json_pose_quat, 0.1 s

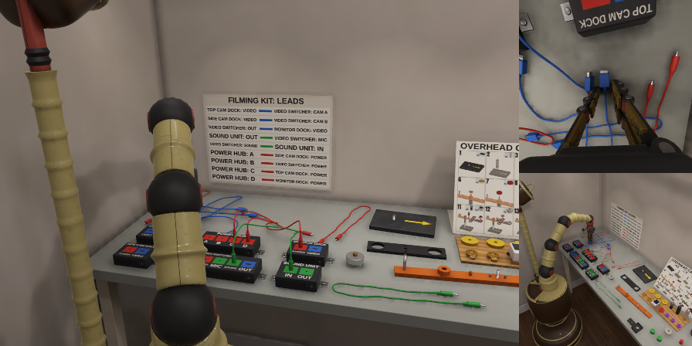R 616 383 841, 0 0 -100, 2 100 0, 28. Base. Camera -564 -446 1489, 86 40 -33, 41 -91 -4
{"arm": {"position": [0.616, 0.383, 0.841], "rotation": [0.000, -0.012, -1.000, 0.000], "gripper": 0.028}, "base": [0.000, 0.000, 0.000]}

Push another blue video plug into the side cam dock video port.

{"arm": {"position": [0.606, 0.382, 0.839], "rotation": [-0.001, -0.012, -1.000, -0.002], "gripper": 0.029}}
